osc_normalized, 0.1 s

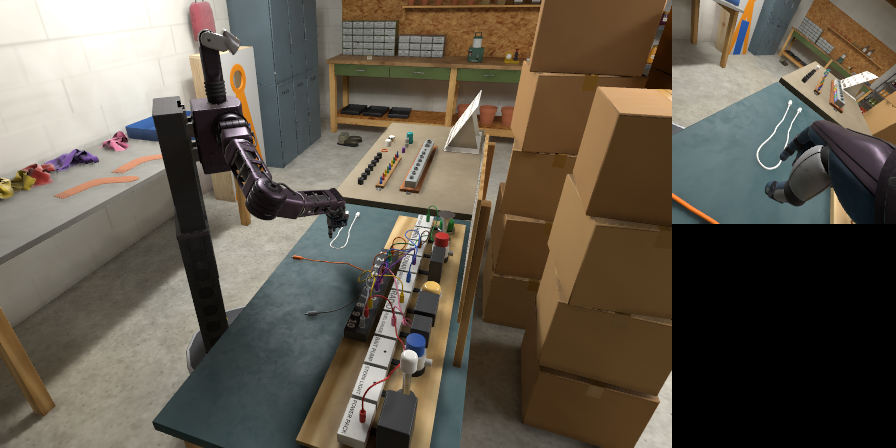R 348 -260 98, -10 8 -99, 60 80 0, 18, tips 12 18 105, 12 61 106, 6 37 63, -8 34 55, -18 33 50. Base. Camera -62 -1421 838, 30 81 -50, 94 -35 -2

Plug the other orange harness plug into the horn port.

[-0.060, -0.002, -0.020, 0.064, 0.085, 0.005, 0.55, 0.000, 0.000, 0.000, 0.000, 0.000, 0.000, 0.000, 0.000, 0.000, 0.000, 0.000, 0.000, 0.000, 0.000, 0.000, 0.000, 0.000, 0.000]
